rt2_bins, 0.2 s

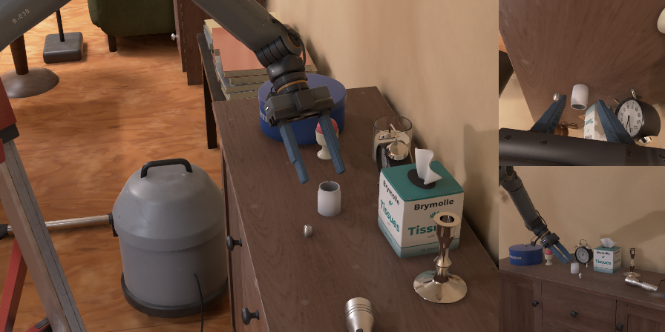R 548 491 63, 62 -36 -69, 51 86 0, 68. Camera 1292 -695 903, -53 68 -51, 80 60 -4

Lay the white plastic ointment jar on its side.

0 136 120 118 128 128 128 120
